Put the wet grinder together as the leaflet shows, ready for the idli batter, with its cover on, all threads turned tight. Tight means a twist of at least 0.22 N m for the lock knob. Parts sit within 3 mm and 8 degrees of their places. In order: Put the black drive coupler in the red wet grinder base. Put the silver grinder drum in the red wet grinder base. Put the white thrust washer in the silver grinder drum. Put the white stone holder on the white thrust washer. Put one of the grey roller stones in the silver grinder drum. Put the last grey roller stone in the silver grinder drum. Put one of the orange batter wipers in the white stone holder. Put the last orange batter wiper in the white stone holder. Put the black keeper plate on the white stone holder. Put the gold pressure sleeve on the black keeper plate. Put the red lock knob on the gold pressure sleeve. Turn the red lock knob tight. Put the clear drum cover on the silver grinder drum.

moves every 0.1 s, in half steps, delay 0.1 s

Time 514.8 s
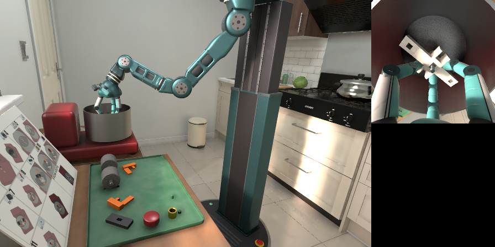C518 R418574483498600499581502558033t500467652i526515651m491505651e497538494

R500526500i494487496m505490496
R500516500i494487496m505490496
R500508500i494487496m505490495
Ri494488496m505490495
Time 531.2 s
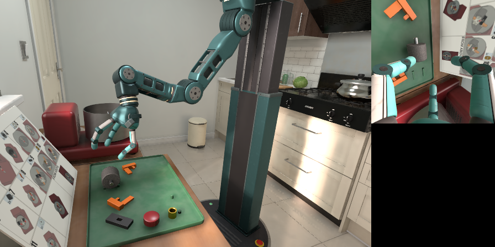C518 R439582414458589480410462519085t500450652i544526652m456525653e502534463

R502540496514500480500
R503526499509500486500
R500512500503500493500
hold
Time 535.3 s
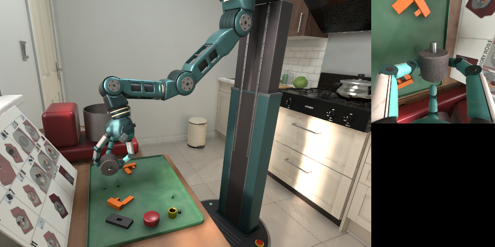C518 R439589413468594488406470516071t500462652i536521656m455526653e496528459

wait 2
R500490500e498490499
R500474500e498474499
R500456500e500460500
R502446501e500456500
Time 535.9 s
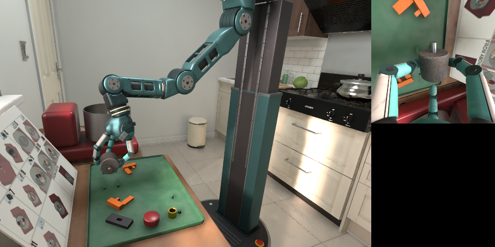C518 R439586413468594488406470516071t500462652i536521656m455526653e496523459

R502442501e500456500
R502448501e500456500
R500452500e500454500
R500454500e500454500
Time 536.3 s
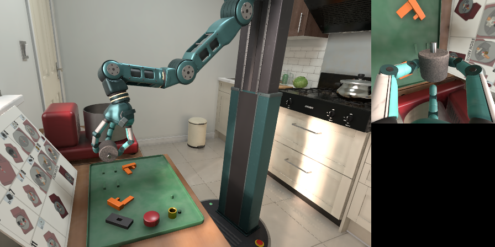C518 R439575413468594488406470516071t500462652i536521656m455526653e496514459

R500454500e500456500
R502462501e500458500
R502476501e500466500
hold
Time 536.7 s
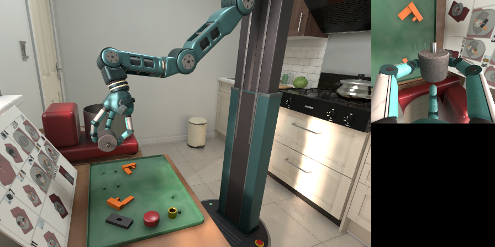C518 R439567413468594488406470516071t500462652i536521656m455526653e496505459

hold
hold
hold
hold
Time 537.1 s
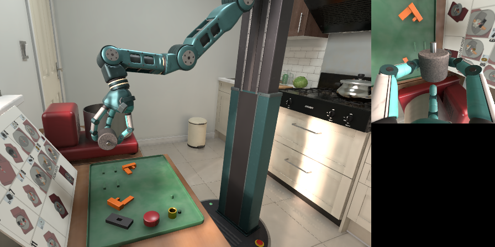C518 R439567413468594488406470516071t500462652i536521656m455526653e496505459

R500488504493494510500
R501482507490486522500
R501476516494470535500
R500472522501456545500
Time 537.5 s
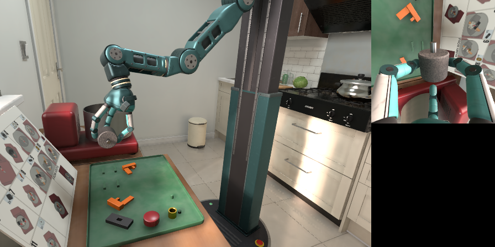C518 R438565414460590481408461511071t500462652i536521656m455526653e502512463

R497470530510446549500
R492468534519444549500
R488466539529444545500
R488468543538446541500
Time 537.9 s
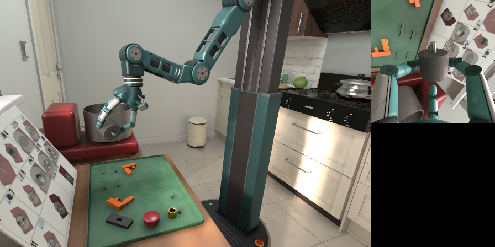C518 R437558420441575469430434473071t500462652i536521656m455526653e512520469

R487468545544448537500
R485470546550448531500
R485470546554450522500
R484470548557450512500
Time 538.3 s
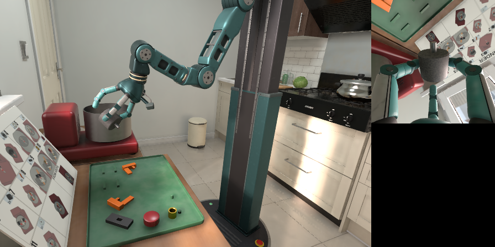C518 R434552430436570469465437430071t500462652i536521656m455526653e516522471

R483472545559450502500
R481474544558448495500
R483478545555446491500
R484480548553444488500
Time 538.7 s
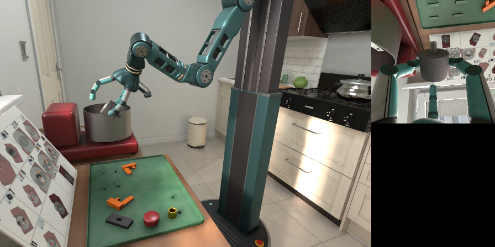C518 R430547439446581477498472404071t500462652i536521656m455526653e512520469

R485482546548440483500
R483482545544438481500
R482486547540436482500
R484488548535434483500
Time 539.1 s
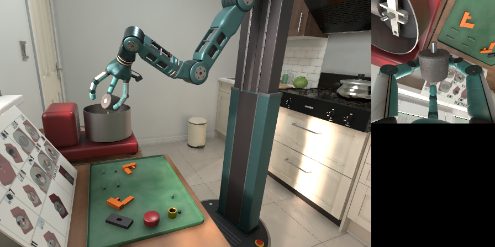C518 R427544449465593487539502408071t500463652i536521656m455526653e507518470

R486494547529428490500
R486498547525426494500
R489506546521424499500
R488512543518426500500
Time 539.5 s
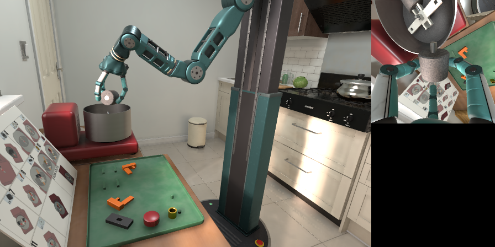C518 R424544459477597492580514441071t500463652i537521656m455526653e507519477

R490528535517434497500
R491538527513448495500
R495552515507470495500
R499560506
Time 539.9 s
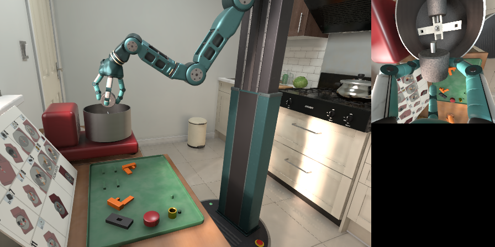C518 R422551466483598493597516482071t500463652i537521656m455526653e508521483

R503564499
R504564500
R502560501
R502556501
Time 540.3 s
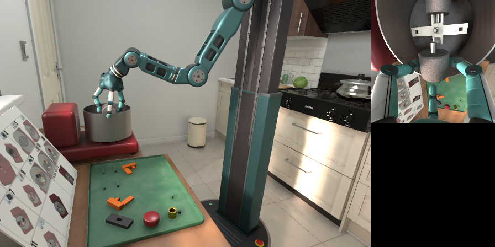C518 R422565466484599493598514484071t500463652i537521656m455526653e511523484

R500542500
R501528498
R500512500
hold
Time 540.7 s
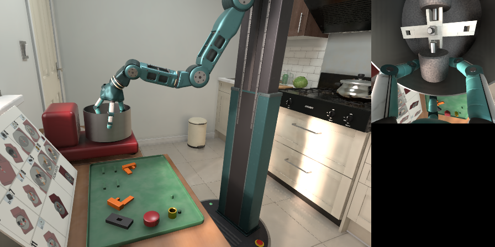C518 R422574466484599493598514484071t500463652i537521656m455526653e512523484

R502496501
hold
hold
R500502500502500501500
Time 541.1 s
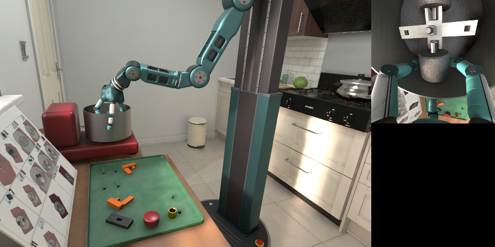C518 R422574466484598493598515484071t500463652i537521656m455526653e512523484

R499508497
R501514498
R500516500
R502518501
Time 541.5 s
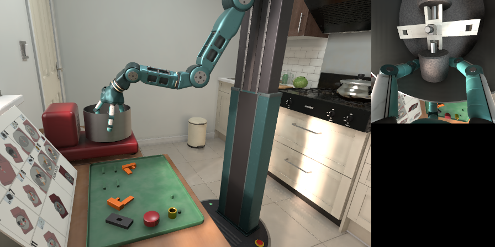C518 R422576466484598494597515484071t500463652i537521656m455526653e512523484

R502518501
R502516501502498501500
R504514502
R502508501500498500500
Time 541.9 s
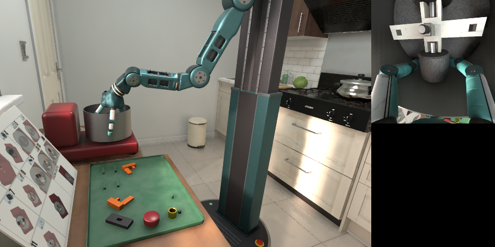C518 R422580466484598494598515485071t500463652i537521656m455526653e513524484

hold
hold
hold
hold
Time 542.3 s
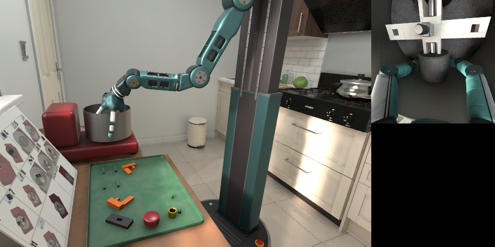C518 R422581466484599494598515485071t500463652i537521656m455526653e513524484

R502498501t500499500i490494498
Ri497498500
Ri501500500
R500494500t500501500i502501500m499501500
R501480498i502501500m498501500
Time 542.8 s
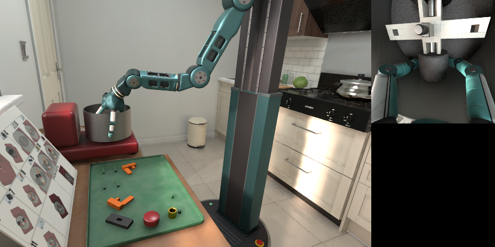C518 R422581466484598494598515485074t500460653i538522656m455526653e513524484

R501460498t500499500i502501500m497502500
R502438501t500493500i505503499m494503500
R502420501t500490500i509505497m493504500
R500412500t500491500i506503497m496502500
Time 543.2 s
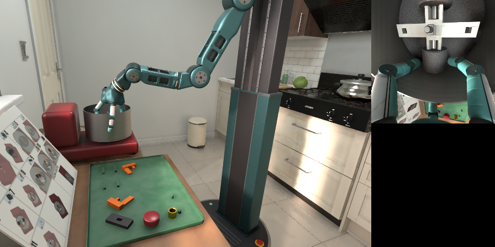C518 R422571466483598494598515485082t500456653i541524655m451528653e512524484

R502412496497502501500i502501498m499500500
R515424492491520505500m502499500
R532440484484542510500m504498500
R549464472476558513500m504498500
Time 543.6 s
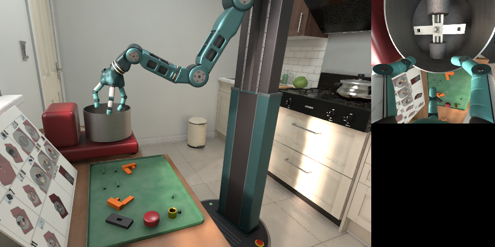C518 R424554465480598491595517475091t500450653i545526653m449529653e513524483

R562484463469564514500m504497500
R571506459463564513500m504498500
R574522458459562511500m504497500
R571542459456560508500
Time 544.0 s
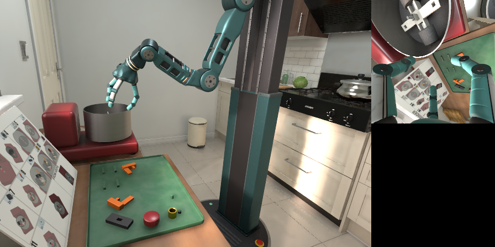C518 R437552457464591481572515432087t500450653i545526653m454527653e527529482

R568560460454556504500
R564576464453548500500
R555588469457540497500
R543596476461532497500
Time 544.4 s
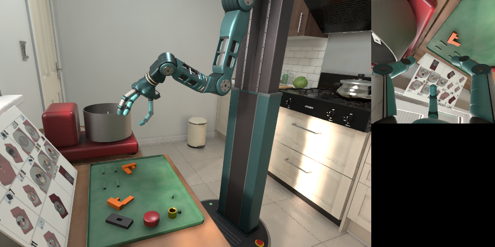C518 R451564449452582469541490410085t500450653i545526653m456525653e540532487

R531602482468526498500
R522600486475520497500
R515592492482514496500
R509578495490508497500
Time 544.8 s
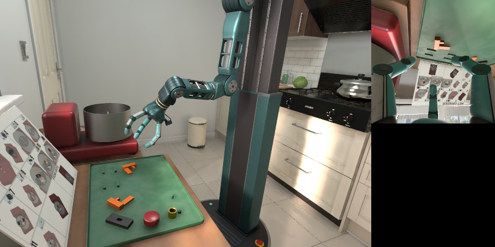C518 R457585445447575461525470408085t500450653i545526653m456525653e545532490

R505560498
R503540499
R500526500
R500512500
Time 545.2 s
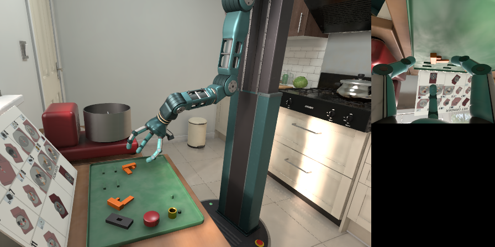C518 R458597445447575460522467408085t500450653i545526653m456525653e544532489

hold
R500500500
hold
Rt500503500i498499500m502499500
Rt500508500i493496500m507496500
Rt500512500i490494500m510494500
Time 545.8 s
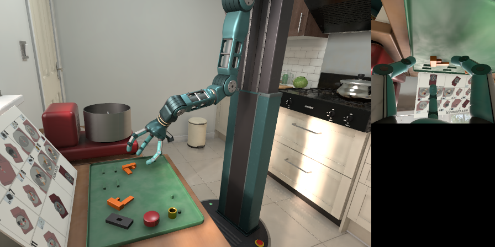C518 R458598445447575460523467408080t500453653i542525653m458524653e544532489

Rt500512500i490494500m510494500
Rt500512500i489494500m511494500
Rt500512500i489493500m511494500
Rt500506500i489494500m511494500
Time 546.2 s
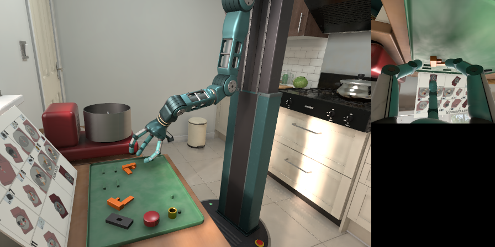C518 R457598445447575460523467408050t500468653i530517653m471517653e544532489

Rt500506500i494497500m505497500
Rt500502499i498499499
Rt500506499i494497498m505497498
R498502499t500502500i498499500m502499500
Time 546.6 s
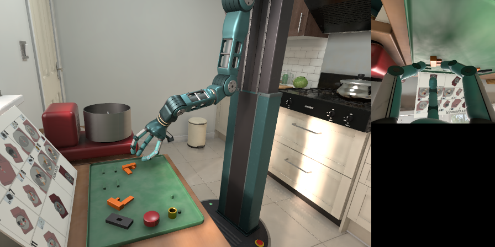C518 R457598445447575460523467408033t500475652i522513652m478513652e544532489

R492510494498500499500t500502500i496497499m504498499
R484518488t500499501i501501501m499500501
R481526484t500499500
R481528484
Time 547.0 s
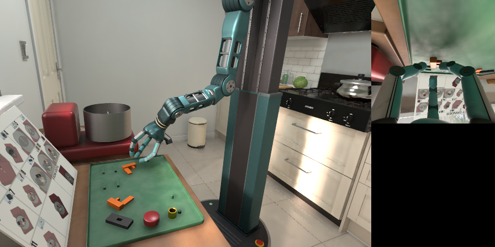C518 R454602442447575460522466409033t500475652i522512653m479512653e540532487

R484524488
R487516489
R494508495
hold
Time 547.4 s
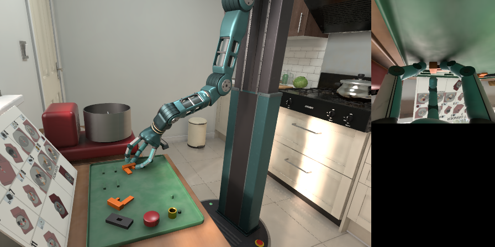C518 R452605440447574460522466409034t500475652i522513653m478512653e536531484

hold
Rt500502501i497498500m503498500
Rt500508501i495497500m505497500
Rt500510500i495497499
R500502500t500506500i494497500m505497500
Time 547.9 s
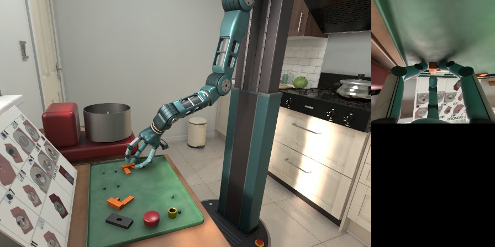C518 R452605440447575460522466409024t500482653i518511653m482510653e536531484

Rt500504500i495497500m505497500
R500500500t500503498i497498498m503498498
Rt500507496i493496495m506497496
Rt500507496m505497496
